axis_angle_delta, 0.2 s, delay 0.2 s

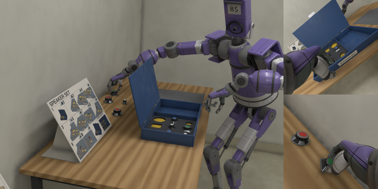R 584 -619 31, 11 -6 -99, 89 -44 12, 29, tips 15 25 124, 24 69 125, 7 70 125, -10 41 60. L 400 185 147, 6 -6 -100, -65 76 -9, 26, tips 15 -26 124, 24 -67 126, 6 -67 125, -10 -40 66. Base. Camera 1563 1386 771, -49 -81 -32, -86 50 4

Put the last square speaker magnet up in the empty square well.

right position: -1.5 0.3 7.4; rotation: 0.38 -0.02 -0.93 0.6; gripper: 1.4; thumb: 0.1 1.8 -0.5; index: -0.1 -1.0 -0.2; middle: 0.0 -0.9 -0.3; ring: 0.0 0.1 -0.3
left position: 0.0 0.0 0.0; thumb: -0.1 0.0 0.0; index: 0.0 0.0 0.0; middle: 0.0 0.0 0.0; ring: 0.0 0.0 0.0
base: 0.0 0.0 0.0
